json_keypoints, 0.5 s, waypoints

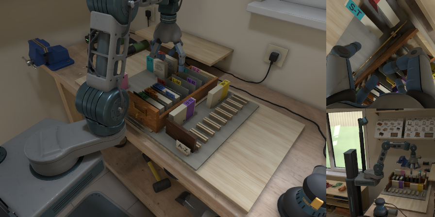R 580 -51 161, -1 0 -100, -18 -98 0, 139, tips 0 -79 157, 21 0 124, 0 79 158, -21 0 124. Base. Camera -105 -494 604, 63 42 -65, 57 -82 2
{"arm": {"points": [581.2, -50.7, 280.8, 594.2, 27.9, 160.8, 565.8, -129.0, 160.7], "thumb": [0.0, -79.1, 157.1], "index": [20.8, 0.0, 124.2], "middle": [0.0, 79.4, 157.6], "ring": [-20.8, 0.0, 124.0]}, "base": [0.0, 0.0, 0.000]}

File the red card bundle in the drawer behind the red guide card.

{"arm": {"points": [693.5, 28.9, 253.4, 719.1, 107.7, 135.7, 685.8, -47.8, 131.8], "thumb": [0.0, -79.7, 157.6], "index": [20.8, 0.0, 124.8], "middle": [0.0, 79.0, 157.7], "ring": [-20.8, 0.0, 124.8]}}
